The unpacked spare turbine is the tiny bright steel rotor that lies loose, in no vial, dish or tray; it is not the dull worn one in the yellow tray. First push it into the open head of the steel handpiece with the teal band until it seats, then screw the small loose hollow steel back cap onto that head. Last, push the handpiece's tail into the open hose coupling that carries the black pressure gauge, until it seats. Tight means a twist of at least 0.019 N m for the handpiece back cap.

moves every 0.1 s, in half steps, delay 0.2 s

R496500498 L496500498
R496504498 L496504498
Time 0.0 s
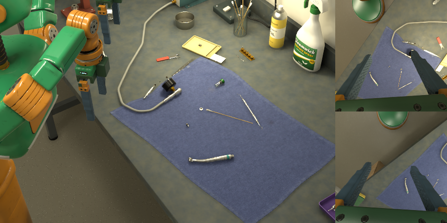C545 R449731488500600501523499597080e425683445 L455730559501600499522500597080e411683583

R496514498e502514501 L496514498e500514500
R499528497e500530500 L498526499e501528498
R499540497e500540500 L499538497e501540498
R496550498e503544499 L497548497e501546503
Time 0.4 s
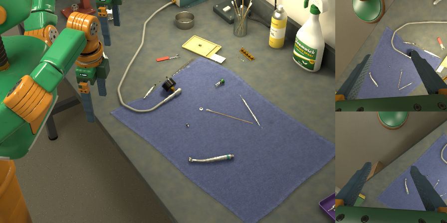C545 R449734488500600501523500597080e426686445 L454733559500600499522501597080e411686584

R496552498e503546497 L496552498e500548504
R496546498e503544499 L496546498e501544503
R496540498e500540500 L498540499e500540500
R496536498e499540502 L496536498e501540498
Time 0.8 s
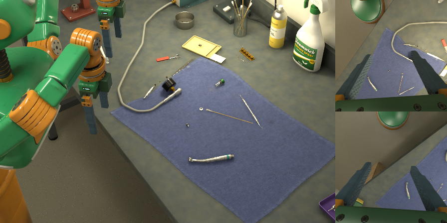C545 R449745488500600501523500597080e426695444 L455744559500600499522501597080e411696584

R496540498e499542502 L496540498e500542500
R498542499e502542501 L498542499e502542501
R499540497e502540501 L498540499e502540501
R499538497e500540500 L497536497e501538498
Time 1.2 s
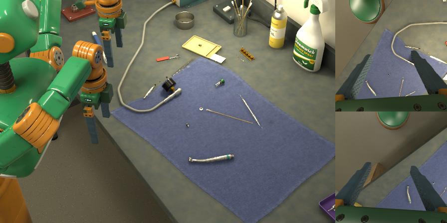C545 R449754488500600501523500597080e426704444 L454752559501600499522501597080e411705584

R496538498e500540500 L497538497e501540498
R496540498e500542500 L496540498e500542500
R496538498e499540502 L498538499e501540498
R496530498e497538505 L498528499e500536496
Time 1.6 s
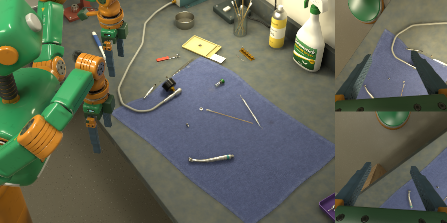C545 R449762488500600501523499597080e426712444 L454761559500600499522501597080e411713584

R498516499e498524504 L496514498e500524496
L496504498
R496500498
hold
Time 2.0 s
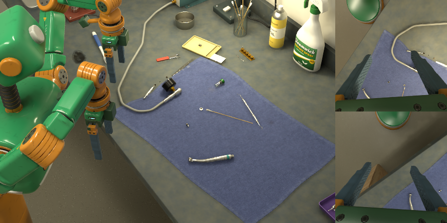C545 R449766488500600501523500597080e425718445 L454765559501600499522501597080e411718583

hold
R501502498501500498460 L496500498500494500500
R518510504501498494460 L496500498500458500500e497496497
R538518509500496487460 L496500498500420500500e501498498
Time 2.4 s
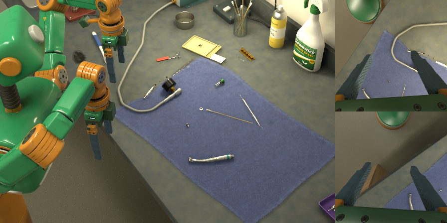C545 R450766488501600501523499597063e425717445 L454765559500600499517501599080e411718583

R564528514498492479468 L498500499500402500500e501498498
R586534520499490473500 L498500499500400500500e502500501
R596538522499490469500 L499500497500400500500e502500501
R597540523500488467500 L499500497500400500500e502502501
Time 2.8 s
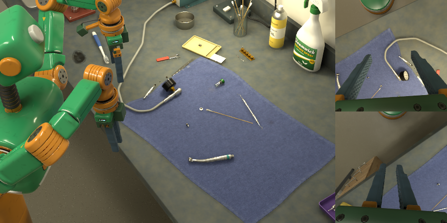C545 R463772491513599500518498598020e429720449 L454765559501600499457501590080e411718583

R597538523500488467500 L496500498500398500500e504504502
R599538524498488466500 L499500497500404500460e503500499
R599536524497488463500 L511508494500434500460
R598536525497490463500 L527520488498464499460e528500495
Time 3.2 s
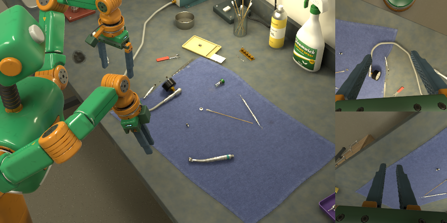C545 R484780496534594500510496599020e434726455 L455765559501600499408501538067e411718583

R598536525496490465500 L549530481498474499467e551508499
R595536524497490468500 L565538475496470498500e564508494
R578532518497490472500 L572544472496468498500e567508489
R556528513497494477500 L572544472495466497500e566512482
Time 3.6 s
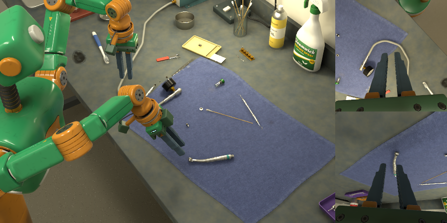C545 R505789501555584500502499600020e438735463 L465771555500600498401500513013e421718581

R529530509 L572544472495464496500e566516480
R509532504501498494500 L573544470495464496500e568522476
R500522500 L575544471495466496500e568526472
L577546472495466496500e567532469
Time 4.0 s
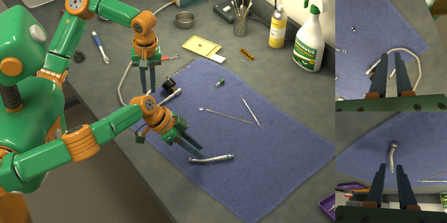C545 R513796503563578501499500600020e440741467 L483782549501600496401500484013e435721576

L575544471495466496500e563538468
L572544472495466496500e558538461
R496500498 L557540478496472498500
L541536483497480497500
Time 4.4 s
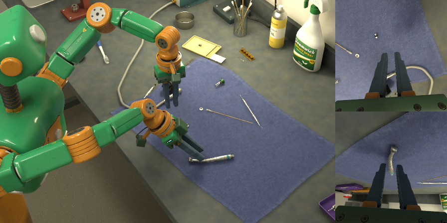C545 R513797503563578501499500600020e440742467 L497790544502600494407500462013e449728568

L522534490
L507534494499498497500
L501522498
hold
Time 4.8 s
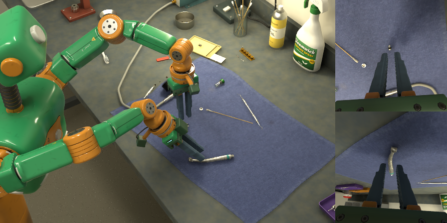C545 R513797503563578501499500600020e440742467 L503798542503600493411499454013e453732564

hold
hold
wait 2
R494498495 L492498498
hold
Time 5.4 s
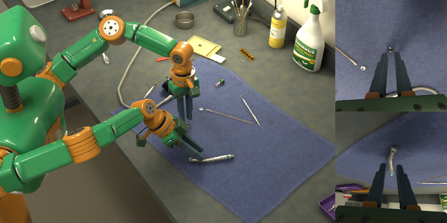C545 R513797503563578501499500600020e440742467 L503799542503600492411500454013e453732564

hold
hold
R497514497 L499510497502500501500
R500526496499500502500 L501520498505500503500
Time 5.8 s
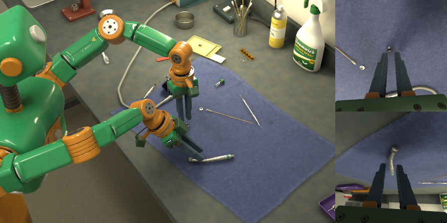C545 R513797503563578501499500600020e440742466 L503799542504600492411500454013e453732565

R500526496 L501520498
R497518497 L498516499
L496508498
R496502498
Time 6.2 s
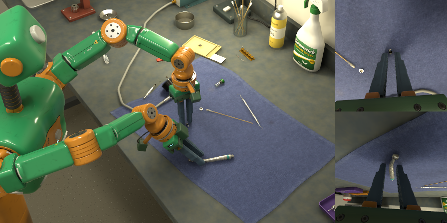C545 R514802502562578501499500600020e441744467 L503803541502600495411500454013e455734563

R496500498
R496500498500500500480 L496500498501500498494
hold
L498498499500498500497
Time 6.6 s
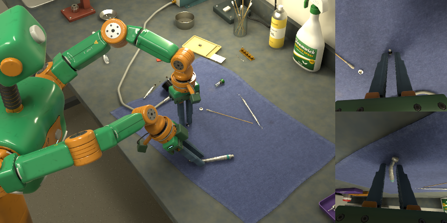C545 R514802502562578500499500600008e441745467 L503803541503600495411500454005e455734563

hold
L496500498500500500500
L496500498500502500507
hold
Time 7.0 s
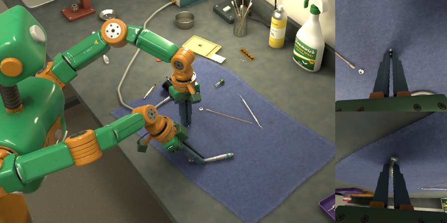C545 R514802502562578500499500600008e441745467 L503803541503600495412500453005e455734563

hold
hold
hold
R495478497 L495486502
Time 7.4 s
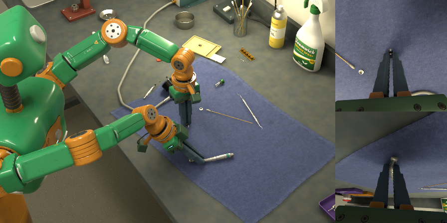C545 R514802502562578500499500600008e441745467 L503803541503600495411500454005e455734563

R492460498502500501500 L495472506
R488458501506502501500 L493458510
R488466508513504500500 L493452510
R487474514523508502500 L496456509
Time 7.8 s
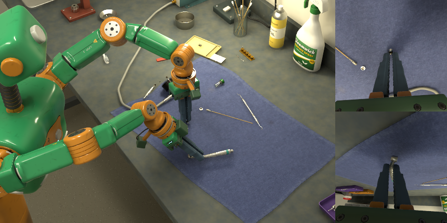C545 R512795503562579502500497600008e440741466 L503797543503600494411500454005e453732564

R487482518533510504500 L497466507502506501500
R486488520537510506500 L497480503503538499500
R486488520537510506500 L496494500503576495500
R485486522538510509500 L496500498503594495500
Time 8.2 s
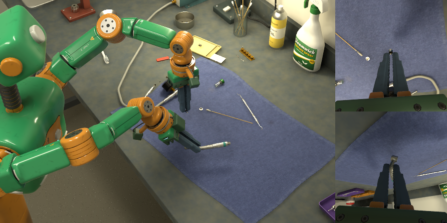C545 R511792507560579514506477597008e440739461 L503791545502600495407500464005e452730564

R484484521537510510500 L496500498502596496500
R485486519536510512500 L496500498502596496500
R486486520536510512500 L496500498503598495500
R485486522536510512500 L496500498503598495500
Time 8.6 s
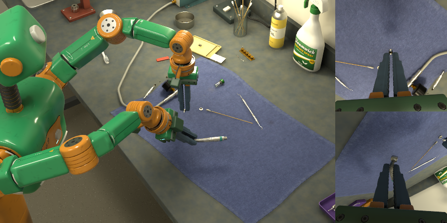C545 R508788512556576533518450585008e440739455 L503791545503600495409505542005e453732565

R484486521535510514500 L496498498504598495500
R484484521535508516500 L496498500504598495500
R485484519534508518500 L496500498503598495500
R484484521534508518500 L496500498502598496500
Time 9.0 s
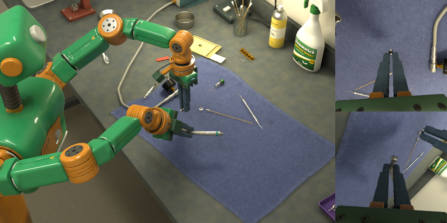C545 R506786516551572547528435570008e441741451 L503791545503600495452505587005e453733566

R484484521533508520500 L496498498503590495500
R484484521533506520500 L497488492501556489500
R485484519532506521500 L498474486499520482500
R483484518531506523500 L498458479495502473500
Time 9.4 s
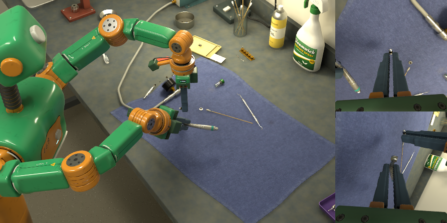C545 R503782521544566561542425551008e441745448 L503790544505600494510505599005e452734568

R482484520529506522500 L498448475493500468500
R484482521529504522500 L497444472492500465500
R485482519530504525500 L498442471491498463500
R485484519528504526500 L498442471491498463500
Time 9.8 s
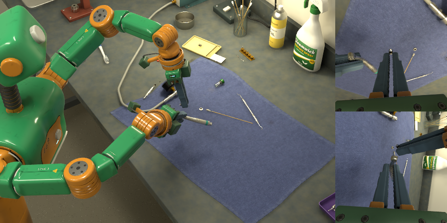C545 R500779526536558573556424532008e442749447 L503780539528596490512506599005e445729575

R485484517526502525500 L498440471491498463500
R487486514521502521500 L500442471493498464500e480500519
R489490510515502516500 L499446473492500465500
R492494503507500508500 L494460480493500472500
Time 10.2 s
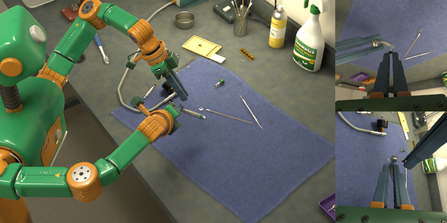C545 R498776530528549583570431517008e442753448 L503767534553583486512509599005e439728580

R494498499504500502500 L487478485495500482500
L481498493
L477512498
L482510501
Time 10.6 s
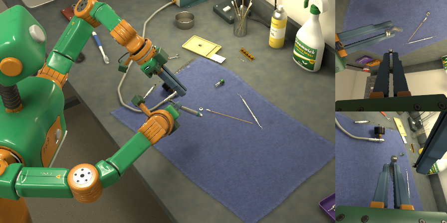C545 R497775531527547584573433514008e443754447 L501762531565574483514511598005e436729583

hold
hold
L497500497
L497500497501500498500
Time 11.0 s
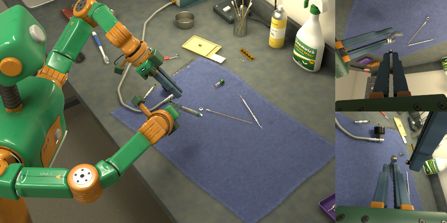C545 R497775531527547584573433514008e443754447 L500763531564574483514511598005e435729584

hold
hold
L491502500499502497500
L486506498501502494500
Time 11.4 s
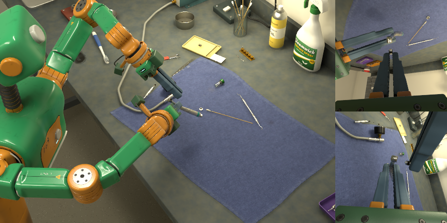C545 R497775531527547584573433514008e443754447 L500763531565574483514511598005e435729584

L484506497501502494500
L486504498502502496500
L489504499
L491504500
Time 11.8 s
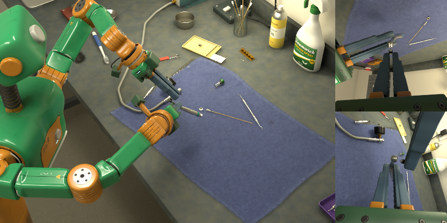C545 R497775531527547584573433514008e443754447 L497764531568571482516510598005e434731586

L494502499
hold
hold
L497500497
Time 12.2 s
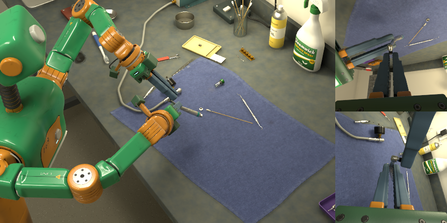C545 R497775531527547584573433514008e443754447 L496765531568572482516509598005e433731586

L495500496
hold
hold
hold
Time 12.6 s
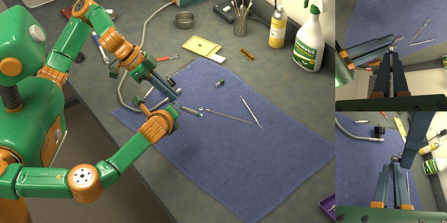C545 R497775531527547584573433514008e443754447 L496765531568572482516509598005e433731586

hold
hold
L496500500
L496502500
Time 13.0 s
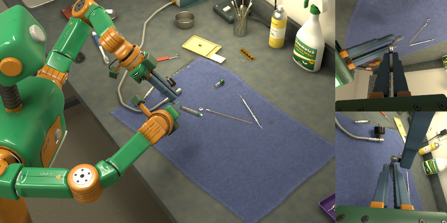C545 R497775531527547584573433514008e443754447 L496765531568572482516509598005e433731586

hold
hold
L496500498
hold
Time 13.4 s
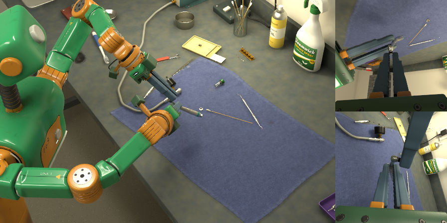C545 R497775531527547584573433514008e443754448 L496765531568572482516509598005e433732586

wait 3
L498502499
hold
hold
L496500498
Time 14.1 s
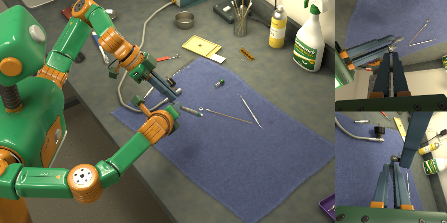C545 R497775531527547584573433514008e443754448 L496766531568572482516510598005e433732586

R496498498
hold
L496500498
hold
L496500498
hold
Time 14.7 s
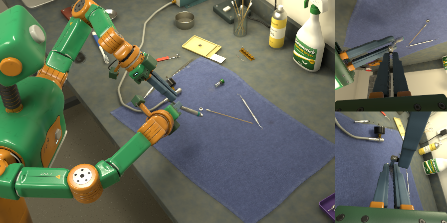C545 R497775531527547584573433514008e443754448 L496766531568572482516509598005e433732586

hold
L495500497
L494502499501500498510
L496500498501500498508
L496500498
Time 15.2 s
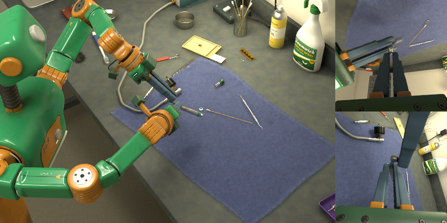C545 R497775531527547584573433514008e443754448 L495766531568571482516509598005e433732587

hold
hold
hold
L496496498
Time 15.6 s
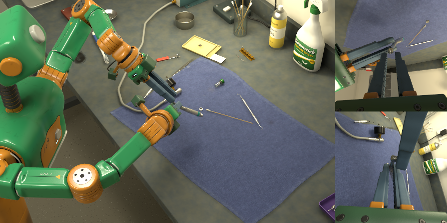C545 R497775531527547584573433514008e443754448 L495766531568571483516509598013e433732587

L488490501
L481486502
L475494502
L475506502504504500513
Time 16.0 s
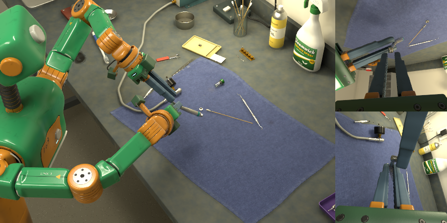C545 R497775531527547584573433514008e443754448 L494765531568571483516509598013e432732587

L484508501530532492500
L494502499558562485500
L496500498572576482500
L496500498575578481500
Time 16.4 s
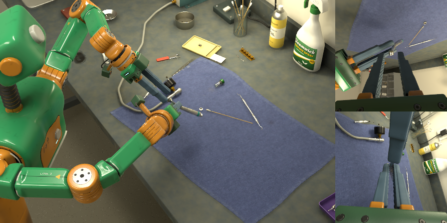C545 R497775531527547584573433514008e443754448 L491765532568571482538487592026e431733588

L496500498573578481500
L496498498573578481500e504504500
L498498499574578479500
L499500497570574482500
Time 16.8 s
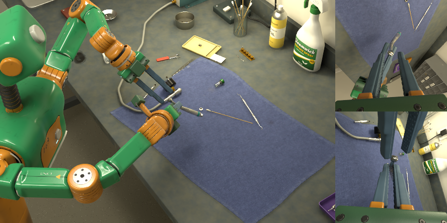C545 R497775531527547584573433514008e443754448 L490766532568571482570446547026e431733589

L502506496546546490500
L506512496518518499500
L509514495502504505500
L509514495499500506500
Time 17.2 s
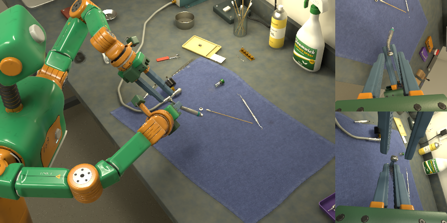C545 R497775531527547584573433514008e443754448 L491766532567572483572431491026e432733588

L503508497
hold
hold
L496498498500500500481
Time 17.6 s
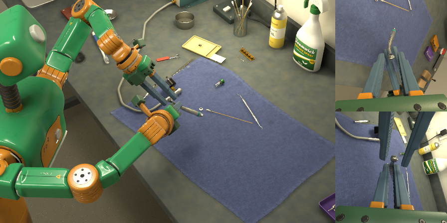C545 R497775531527547584573433514008e443754448 L493769531564574482574434490026e433732587

hold
hold
hold
hold
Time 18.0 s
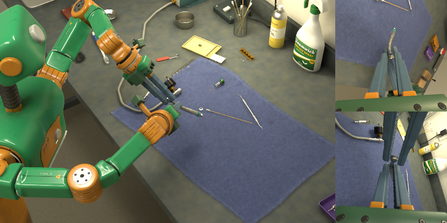C545 R497775531527547584573433514008e443754448 L493769531564574482574434490011e433732587

L496500498
hold
hold
hold
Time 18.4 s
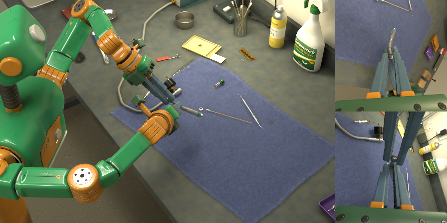C545 R497775531527547584573433514008e443754448 L493769531564574482574433490011e433732587

hold
L498500499500500500513
hold
hold
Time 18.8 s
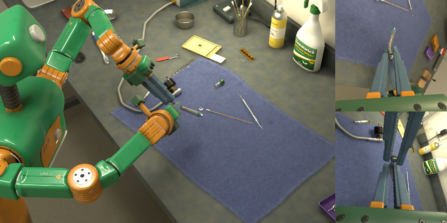C545 R497775531527547584573433514008e443754448 L493769531564574482574433490011e433732587

hold
hold
hold
L489490499
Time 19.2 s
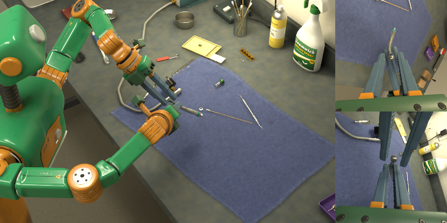C545 R497775531527547584573433514008e443754448 L493769531564574482574434490024e433732587

L477476503
R496500500497498497500 L470468508500498500495
R494502499493496490500 L472468509497496501500
R491506500490492482500 L485480513492492503500
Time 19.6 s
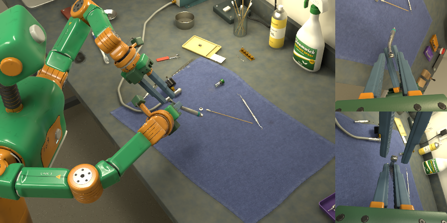C545 R497775531527547584573433514008e443754448 L490766532565574482574433490024e431732588

R489510499488488474500 L505498518484484506500
R489512499483486470500 L520510523477476507500
R490512502481486469500 L526516525474472508500
R488512503480484471500 L524516524472472507500
